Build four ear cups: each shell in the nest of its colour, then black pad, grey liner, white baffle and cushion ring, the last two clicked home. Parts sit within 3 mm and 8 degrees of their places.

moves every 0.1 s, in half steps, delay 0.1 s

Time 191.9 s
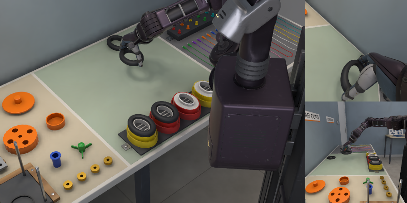C542 R482744570498600503438496578081t513489603i518593603m503592604r489586602l476585587e561675563

R547504444
R525502471499498498500
hold
hold
hold
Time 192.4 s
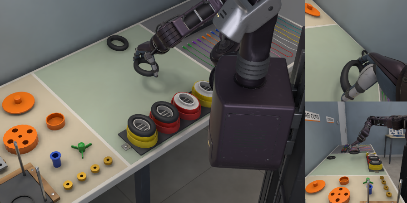C542 R490744561498600503437497578081t513488602i518592603m503591604r489586602l476585587e565673562

B499501500
B493506500
B483514500
B472523500
R506494492 B463531500
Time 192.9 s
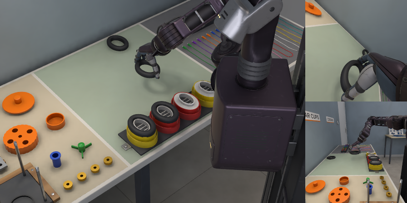C542 R492745559499600502437498578081t513488602i518592603m503591604r489586602l476585587e568673559

B457535500
B456536500
B459534500
B466529500
B474522500
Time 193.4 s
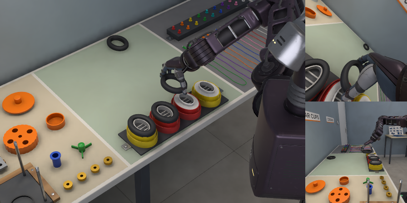C542 R514744538498600503437497578081t513488602i518592603m503591604r489586602l476585587e588673539

B486512500
hold
Rt500508503i499491503
hold
hold
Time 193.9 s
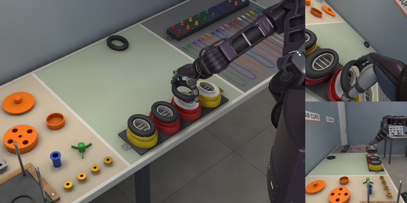C542 R520745532498600502437497578081t512487602i518591603m503591604r489586602l476585587e595673532

Ri499493502m500498500
hold
hold
hold
R503516497
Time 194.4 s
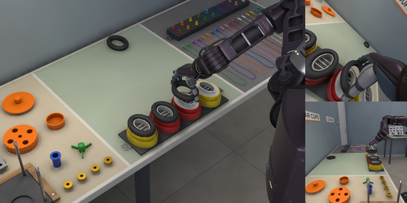C542 R520744531498600502437497578081t512486602i518591603m503591604r489586602l476585587e595673532

R508532494
R506536495
R503528497t500507503i499495502
R500520497t500502501i500498501m500499500
R500514497t500499499i500501499m500501499r500501500l500501500
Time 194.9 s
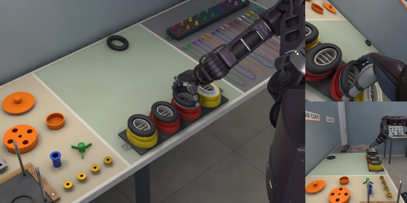C542 R522751531498600502437497577081t512486602i518592603m503591604r489586602l476585587e593674533

R499506498t500496498i500503498m500503498r500504500l500502499
R499498498t500495497i500504497m500505497r500505500l500504498
R499488498499498498500i500504497m500503499
R499476498499496498500t500508503i500499500m500495503r501492501l500496502
R500464500499496498500t500521506i500497502m500490504r501488501l500491505
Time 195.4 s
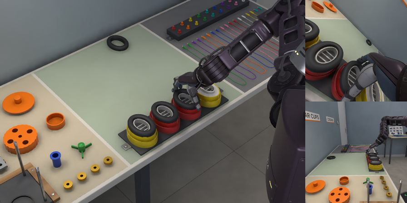C542 R522752531498600502437497577081t512481599i518593603m503595602r489591602l477588586e593675533

R498462501t500519505m500489503r500488500
R498472501t500510502m500489501r500496500
Rt500501500i500501500m500495500r500498500
Ri500502500m500495500r500499500
Rt500496500i500496502m500496500
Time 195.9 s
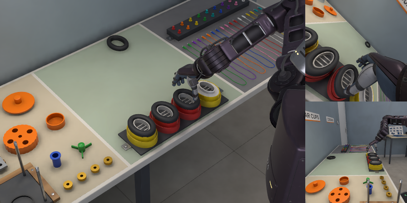C542 R522745531499600501435498576073t513499605i518589604m503581605r490579602l476579590e596672532

Rt500500501i500492502m500495500
Rt500502500i500495501m500498500
Ri500495500
Ri500496500
Rt500502499i500495500
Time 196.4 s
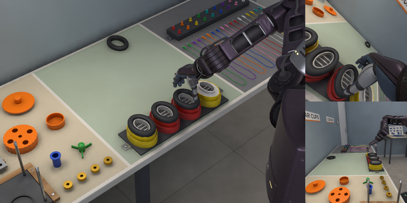C542 R521745531499600501435498576068t513499605i518583605m503577605r490578602l476579590e596672532

Rt500499500i501500500
R499510498t500505501i500498501m500499500
R499522498t500501500i500500499m501500500
R500528497t500507500i500497500m500499500
R500528497t500509500i500495500m500498500
R500528497t500510500
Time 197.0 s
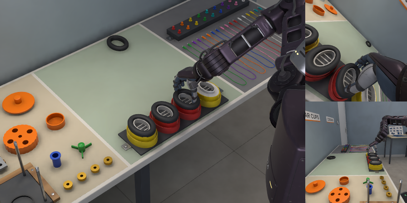C542 R521748531499600502435498576063t513502605i518578605m503576605r490578602l476579590e594673532

R500536500t501508500
R500538500t501505500i500499500m500498500
R501540502t501503501
R502528499t502502501i500501500m501499501
R505514493
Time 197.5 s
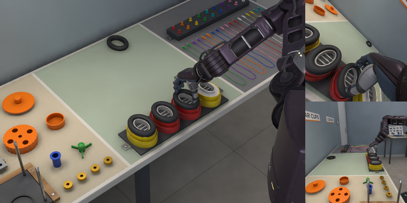C542 R521748531499600501435499576060t511503604i518575606m503577605r490578602l476579590e594673533

R505504490t502500501
R504494489
R504492489t501498500
Ri500501500
Rt500497500m500501500
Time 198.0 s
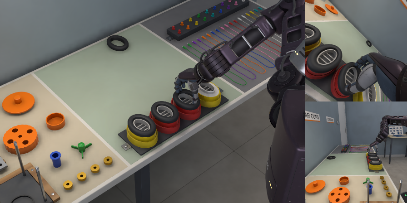C542 R522748530499600501435499576059t513504605i518576606m504577606r490578602l476579590e595673532

hold
Rt500498500
R491498508t500490499i500510499m500510499r500510500l500508496
R474492528t500481495i500522493m500521494r500521495l500515491
R453490550t500481493r500518495
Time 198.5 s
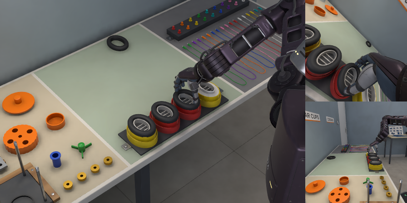C542 R520747532499600501435498576080t512493604i518586605m504586605r489587602l476585587e594673532

R435492568r500512495
R427496580t500494497l500505496
R422500584
R423504586
R422508584
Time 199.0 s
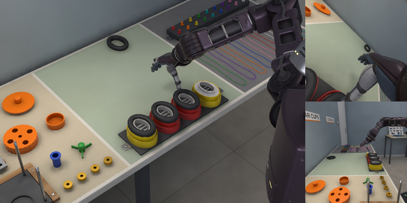C542 R505746549499600501435499576081t513481599i518598599m504598600r489599597l476595580e586678534

R422510587
R423514586504500502500
R427516580
R436518570
R451516554
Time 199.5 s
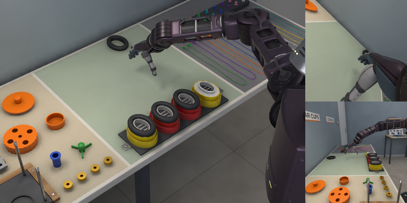C542 R484750572499600501435498576081t513480599i518598599m504598600r489599597l476596580e563691533

R475510529
hold
R502498499501500502500
hold
hold
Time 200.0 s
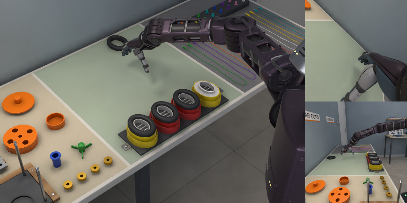C542 R481751576498600502435497576081t513480599i518598599m504598600r489599597l476596580e558693532

hold
B502495500
B507485500
B512472500
B516462500
B520455500
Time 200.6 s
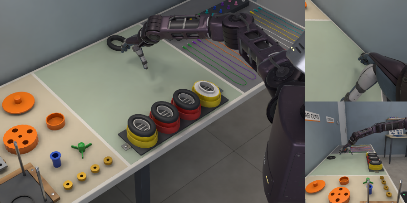C542 R478751584498600502435497576081t513480599i518598599m504598600r489599597l476596580e554693543

B522451499
B521452499
B519455500
B517462500
B513471500
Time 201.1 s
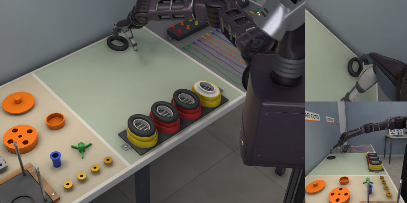C542 R469752611498600502435498576081t513480599i518598599m504598600r489599597l476596580e546693569

B508482500
hold
hold
hold
hold
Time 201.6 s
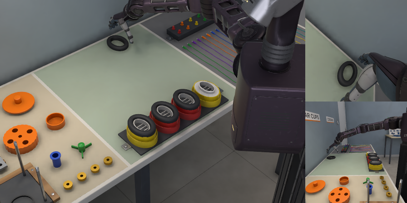C542 R467751618498600502435497576081t513480599i518598599m504598600r489599597l476596580e544693574

hold
hold
R500498497
hold
hold
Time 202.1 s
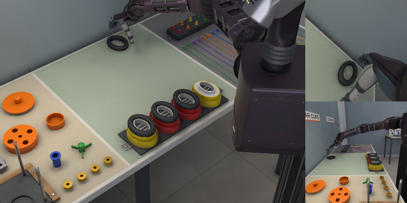C542 R467751618498600502435497576081t513480599i518598599m504598600r489599597l476596580e544693573

hold
R485512513
R471528527
R471546525
R483554514
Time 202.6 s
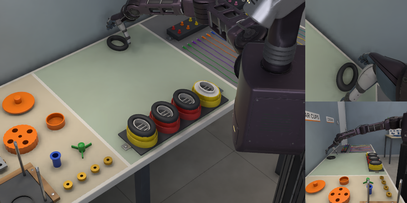C542 R463755621498600502435498576081t513480599i518598599m504598600r489599597l476596580e539696571

R495546504
R502534499t500505503i500494504m500495504r500494504l500494505
R502516499t500513506i500488507m500489506r500488505l500489508
R500508497i500487506m500489505r500488505
Rt500514503i500487503m500488502r500488502l500490506
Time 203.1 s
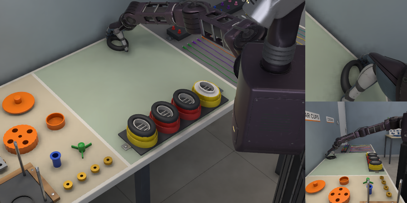C542 R462764623498600502435497576081t512486602i518591603m504592604r489589601l476587586e531702567

Rt500505502i500498501m499500500r500497501l500498501
Rt501510503i499497501m499500500
Rt501514504i499496501r500502500
Ri499494502m500498500
Ri500493502
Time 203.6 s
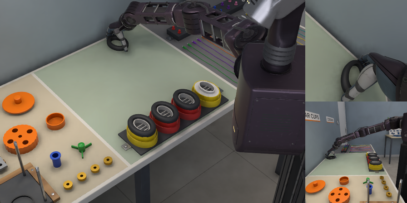C542 R462764623498600502435497576081t512487602i518592603m503592604r489587602l477583588e531702567

Rt500511503r500499500
R502490496
R506470492
R520448478
R543436455
R562438434m501497501
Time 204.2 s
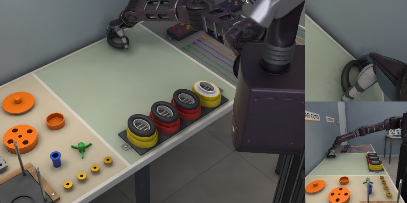C542 R464758620498600502435497576081t512488602i518592603m503592604r489586602l476584588e541696572

R575446421
R580458414
R583468412
R584476411
R586480409
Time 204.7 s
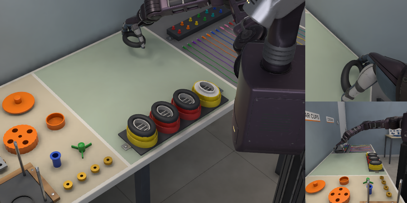C542 R483747601498600503435496576081t512488602i518592603m504592604r489586602l476584588e566681576

R587486408
R586492409e566460488
R581498416
R570502425499502498500
R549504446
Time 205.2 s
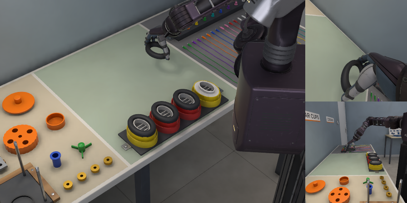C542 R503744580498600503435496576081t512488602i518592603m504592604r489586602l476584588e581671574

R524502472
hold
Rt500510503i498493503
hold
B499501500
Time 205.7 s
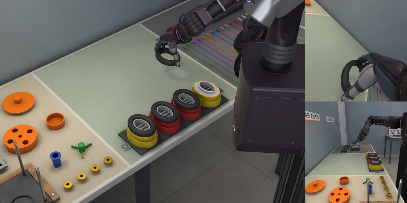C542 R508745575498600502436497577081t512487602i518592603m504592604r489586602l476584588e582670573

Ri499491503r501498500 B493505500
B483514500
B471523500
Ri499493502r500500501 B461530500
B456534500
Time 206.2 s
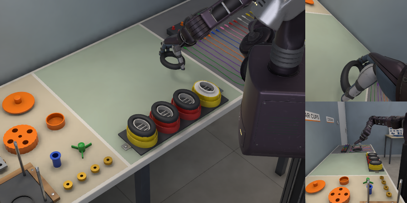C542 R516745567499600502436498577081t512487602i518591603m504591604r490586602l476584588e593670563

B456535500
B459532500
B466526500
B477518500
B489509500
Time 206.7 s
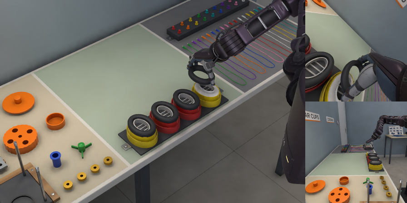C542 R536744549498600503436497577081t512487602i518591603m504591604r489586603l476584588e610670548

R493504501
hold
hold
hold
hold
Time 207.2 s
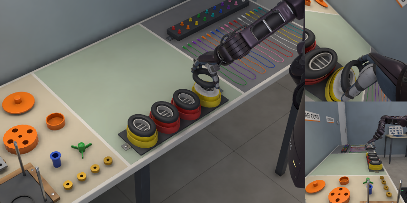C542 R538745547499600502436497577081t512487602i518591603m504591604r489586603l476584588e612670545

hold
hold
R501516492
R504530486
R504534489
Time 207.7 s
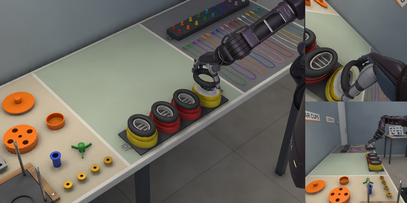C542 R538746546499600502436497577081t512487602i518591603m504591604r489586603l476584588e612671546

R500530494t500508502i500495502m500498500r500501500
R499522498t500503501i500498501m500499500r500501500l500501500
R499514498t500499499i500501499m500501499
Rt500496498i500503498m500503498r500503499l500502499
R500498497t500495497i500504497m500505497r500505498l500503498
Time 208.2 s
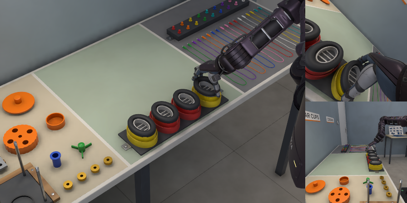C542 R539753545499600502436497577081t512486602i518592603m504592604r489587603l476584588e609673547

R500488497i500505497m500503498l500503498
R499476498499498498500t500504502i500499501m500494503r500494500l500496502
R498464501t500514505i500496502m500489504r500489501l500495503
R498460504m500489503r500488501l500495502
R498472501t500512503m500490501r500494500l500497501
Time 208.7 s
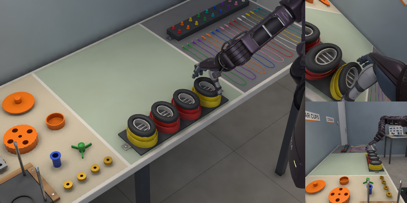C542 R539747545499600502435498576081t512490603i518591604m504588605r489583602l477581589e612671546

Rm500495500r500496500
R499498498m500495500
Ri500499500m500499500r500501500l500501500
Rt500505500i500497501m500499500r500501500
Rt500503500i500495501m500497500r500499500l500499500
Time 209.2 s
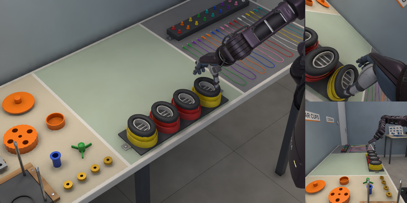C542 R539745546499600502435498576073t512498605i518588605m504580605r489578602l477579590e612670545

Rt501500500i500496501m500499500r500499500l500499500
Rt500504500i500499500m500497500l500499500
Rt500500499i500504499m500499500
R499504498t500499500i500501499
R499516498t500504500i500503499m500498500
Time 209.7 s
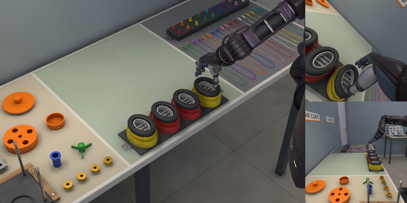C542 R539745546499600502435498576064t513503605i517581607m504577605r489578602l477578590e612670545

R499526498t500499500i500497499m500499500
R499528498i500499499
R500524497i500498499m500501500
R500532497t500499500i500498500
R502536499
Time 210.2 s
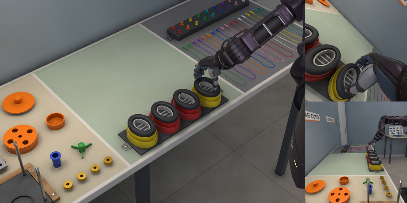C542 R538748546499600502435498576062t512503604i517579605m504576605r489578602l477578590e610671546

R502540499t501498500i500498500m500502501
R503534500
R505520503
R508508506t502497501
R509496508m499502502
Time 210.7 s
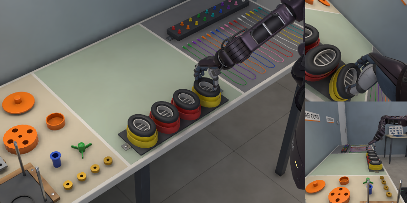C542 R539748546499600501435499576061t513503604i517577605m504576604r489578602l477578590e611671546

R508492506
R504490502t498498500m499500500
R500492497501500502500t499501500m500499499
hold
hold
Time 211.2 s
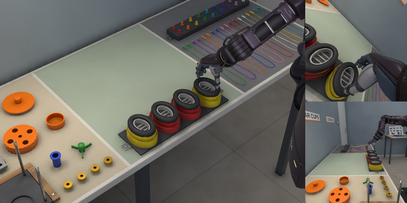C542 R540747547499600501435498576065t513500605i518577605m503578605r489578602l477578590e612670545

R499480498t499496500i500505500m500504500r500505500l500504499
R499456498t499489498i500512499m500512500r500512500l500509496
R499432498l500509496
R500422497e530480485
R500430497
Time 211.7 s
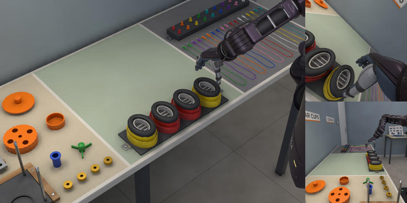C542 R540740547499600501435498576081t512493604i518588605m503587605r489588602l476586587e615667544

R499446498r500501500
R499470498
hold
hold
hold
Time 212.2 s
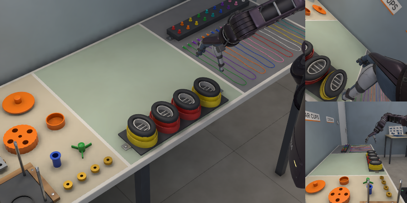C542 R540728547499600501435498576081t512490603i518589604m503589605r489590602l477587586e619664542

hold
hold
hold
hold
hold
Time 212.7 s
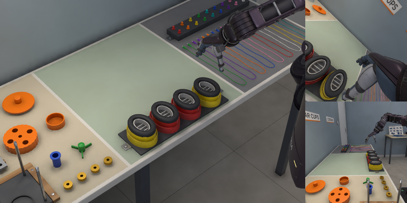C542 R540728547499600501435498576081t512490603i518589604m503589605r489590602l477587586e619664542

hold
hold
hold
hold
hold
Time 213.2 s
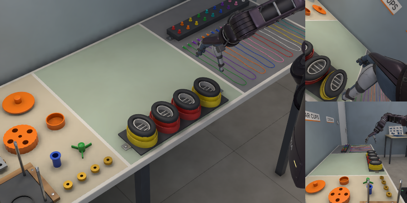C542 R540728547499600501435498576081t512490603i518589604m503589605r489590602l477587586e619664542

done
